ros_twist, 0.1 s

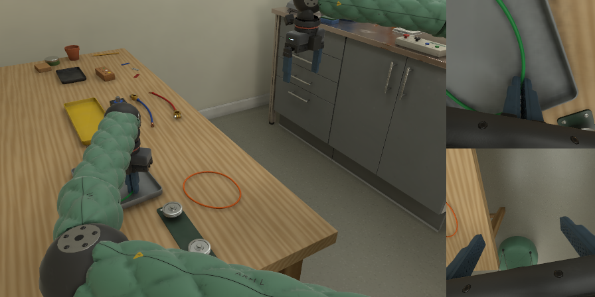R 871 -246 264, 0 0 -100, 0 -100 0, 110. L 989 259 19, 0 0 -100, -72 -70 0, 4. Camera 203 571 651, 66 -53 -53, -62 -78 0

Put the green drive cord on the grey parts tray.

right_twist: {linear: {x: 0.000, y: 0.000, z: 0.000}, angular: {x: 0.00, y: 0.00, z: 0.00}}
right_gripper: {position: 0.110}
left_twist: {linear: {x: 0.000, y: -0.001, z: 0.000}, angular: {x: 0.00, y: 0.00, z: 0.00}}
left_gripper: {position: 0.000}
